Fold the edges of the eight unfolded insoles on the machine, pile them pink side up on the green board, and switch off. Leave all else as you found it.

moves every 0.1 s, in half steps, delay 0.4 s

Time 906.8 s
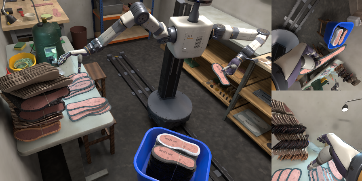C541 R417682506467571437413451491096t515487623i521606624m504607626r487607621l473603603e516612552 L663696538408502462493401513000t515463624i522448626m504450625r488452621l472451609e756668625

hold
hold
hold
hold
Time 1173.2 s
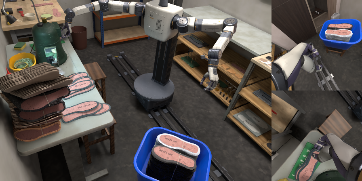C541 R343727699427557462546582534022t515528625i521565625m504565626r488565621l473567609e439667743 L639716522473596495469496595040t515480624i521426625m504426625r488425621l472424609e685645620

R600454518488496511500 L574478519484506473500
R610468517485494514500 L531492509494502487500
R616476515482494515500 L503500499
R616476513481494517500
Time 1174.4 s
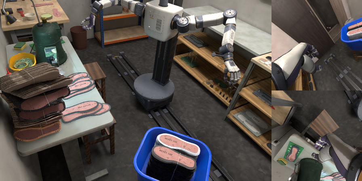C541 R394705708421531448526595517022t515528625i521565625m504565626r488565621l473567609e473669792 L672707526506595470482531593040t515480624i521426625m504426625r487425621l472424609e688640638

hold
L502500501
hold
hold
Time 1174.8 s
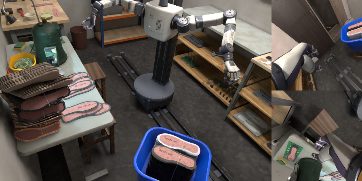C541 R394705708421532448526595517022t515528625i521565625m504565626r488565621l473567609e473669792 L672707525506595470482531593040t515480624i521426625m504426625r487425621l472424609e688640638

hold
hold
hold
hold
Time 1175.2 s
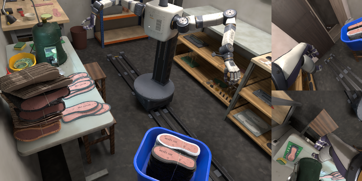C541 R394705708421532448526595517022t515528625i521565625m504565626r488565621l473567609e473669792 L672707526506595470482531593040t515480624i521426625m504426625r487425621l472424609e688640638

hold
hold
hold
hold
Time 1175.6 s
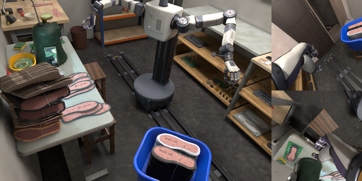C541 R394705708421532448526595517022t515528625i521565625m504565626r488565621l473567609e473669792 L672707526506595470482531593040t515480624i521426625m504426625r487425621l472424609e688640638

hold
hold
hold
hold
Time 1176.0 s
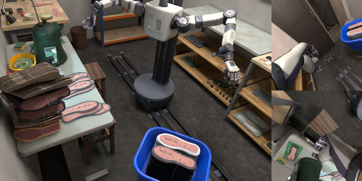C541 R394705708421532448526595517022t515528625i521565625m504565626r488565621l473567609e473669792 L672707526506595470482531593040t515480624i521426625m504426625r488425621l472424609e688640638

hold
hold
hold
B500501499
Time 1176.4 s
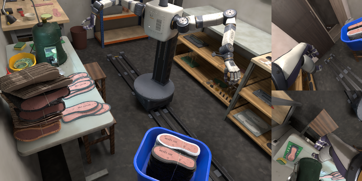C541 R394705708421532448526595517022t515528625i521565625m504565626r488565621l473567609e473669792 L672707526506595470482531593040t515480624i521426625m504426625r487425621l472424609e688640638

B501502494
B502505486
L499500497 B503508478
B504511470
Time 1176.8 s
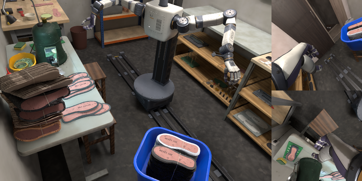C541 R394705708421532448526595517022t515528625i521565625m504565626r488565621l473567609e473669792 L672707526506595470482531593040t515480624i521426625m504426625r487425621l472424609e688640638

B505514462
B506517455
B506520449
B506523443
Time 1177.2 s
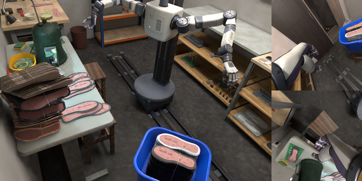C541 R396705714418532452527595516022t515528625i521565625m504565626r488565621l473567609e481669795 L665707519505595469486531594040t515480624i521426625m504426625r487425621l472424609e686640628

B506526437
B505529432
B504532427
B502534423
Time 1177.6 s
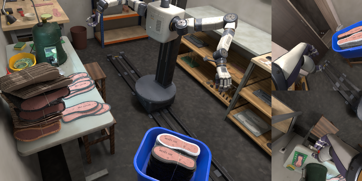C541 R403706729413532461529595513022t515528625i521565625m504565626r488565621l473567609e495669799 L647707504501595469497531595040t515480624i521426625m504426625r487425621l472424609e681640612

B500536419
B499538418
B496539416
B493539415
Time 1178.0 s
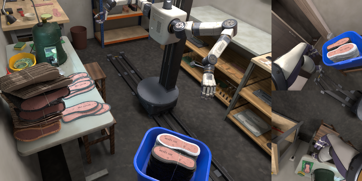C541 R420705753407532479531595507022t515528625i521565625m504565626r488565621l473567609e523669803 L615707483495595470516531594040t515480624i521426625m504426625r487425621l472424609e669640583

B492538415
B489538415
B486536417
B485534420
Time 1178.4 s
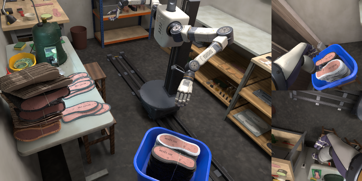C541 R455705779405532505532595498022t515528625i521565625m504565626r488565621l473567609e573669798 L569707467487595472541530586040t515480624i521426625m504426625r487425621l472424609e646640544

B484531422
B483528425
B483525429
B483522434
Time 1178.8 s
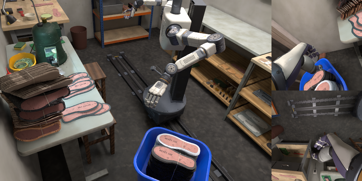C541 R490705794409532526530595491022t515528625i521565625m504565626r488565621l473567609e605669789 L533707464481595476559530575040t515480624i521426625m504426625r487425621l472424609e628640526

B484519439
B485516446
B486514451
B488511458
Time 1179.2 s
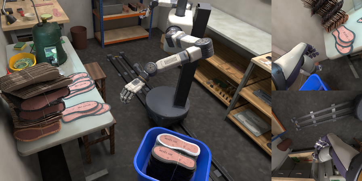C541 R537705803418532548527595484022t515528625i521565625m504565626r488565621l473567609e651669768 L497707473476595481576531558040t515480624i521426625m504426625r487425621l472424609e602640508

B490508466
B493506474
B495504482
B497502489
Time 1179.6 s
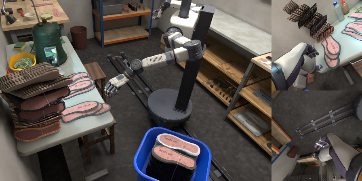C541 R565705805425532559525595480022t515528625i521565625m504565626r488565621l473567609e669669756 L479707483473595485583531547040t515480624i521426625m504426625r488425621l472424609e590640504

hold
hold
hold
hold
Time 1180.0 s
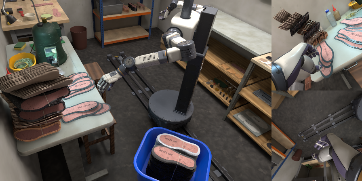C541 R582705804431532565523595478022t515528625i521565625m504565626r488565621l473567609e682669746 L469707491472595487587531539040t515480624i521426625m504426625r488425621l472424609e581640502

hold
hold
hold
hold
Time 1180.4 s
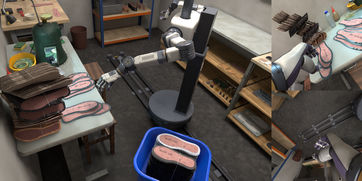C541 R583705804431532565523595478022t515528625i521565625m504565626r488565621l473567609e682669746 L468707492472595487587531539040t515480624i521426625m504426625r487425621l472424609e581640502

hold
hold
hold
hold
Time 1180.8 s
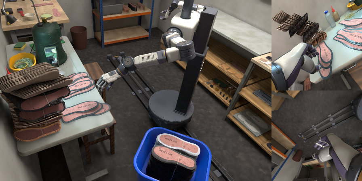C541 R583705804431532565523595478022t515528625i521565625m504565626r488565621l473567609e682669746 L468707492472595487587531539040t515480624i521426625m504426625r487425621l472424609e581640502

Lt501500500i500499500
Lt518491500i500488501m500494501r500499501
Lt543471491i502466496m500480503r499488501l499495500
Lt551451475i504445482m500445494r498469499l495483496
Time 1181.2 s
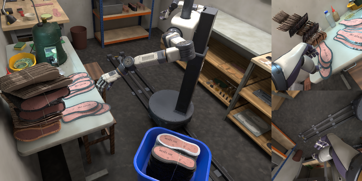C541 R583705804431532565523595478022t515528625i521565625m504565626r488565621l473567609e682669746 L468707492472595487587531539040t515480624i521426625m504426625r488425621l472424609e581640502

Lt532439460i504450477m500432478r496442483l491469489
Lt500442456i503466477m500454480r496451481l490463480
Lt485462472l494476485
Lt487483487i501495495m501496496
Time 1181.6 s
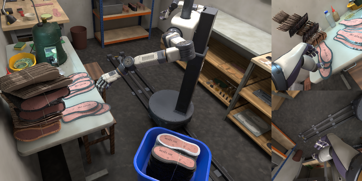C541 R583705804431532565523595478022t515528625i521565625m504565626r488565621l473567609e682669746 L468707492472595487587531539042t547464621i523402624m504411628r487417623l471420609e581640502

Lt494498502i501504504m501510507r500500501
Lt496509512i502512511m500558518r502532516l501511508
Lt490516517i502523518m500599490r505583505l507550514
Lt480520515i502524516m501588449r507595462l515577487
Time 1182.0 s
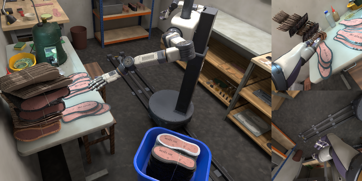C541 R583705804431532565523595478022t515528625i521565625m504565626r488565621l473567609e682669746 L468707492472595487587531539030t563401576i526358600m504354609r483364605l461383592e581640502

Lt481516508m499545444r505560442l514563459
Lt487509503i500510505r502518456l512528456
Lt495503501i500505502l504504477
Lt499502501m500499494r500500494l501500493
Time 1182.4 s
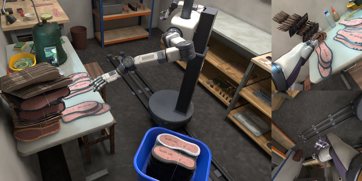C541 R583705804431532565523595478022t515528625i521565625m504565626r488565621l473567609e682669746 L468707492472595487587531539000t550409589i529375614m506438615r486425618l465417605e581640502

Lt500502501r500499495l500499495
L498504499t500502500r500498497l500499497
L477526498500498500500r500499498
L453552496500496500500t499500500l500500499
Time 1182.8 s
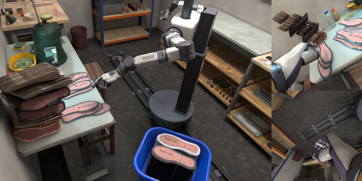C541 R583705804431532565523595478022t515528625i521565625m504565626r488565621l473567609e682669746 L468707492472595487587531539000t533420594i529389621m505461569r490464564l478464560e581640502

L434570494500494500500
L433574492500492500500
L435572492500492500500
L439570493500494500500
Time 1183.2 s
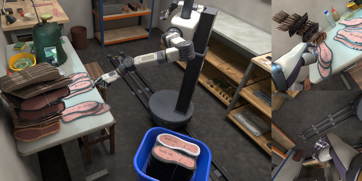C541 R583705804431532565523595478022t515528625i521565625m504565626r488565621l473567609e682669746 L466710492472595487586531540000t533422594i529390621m505460564r490462559l478463555e576644501

L448566492499494502500
L458560492
L474552491
L486546491
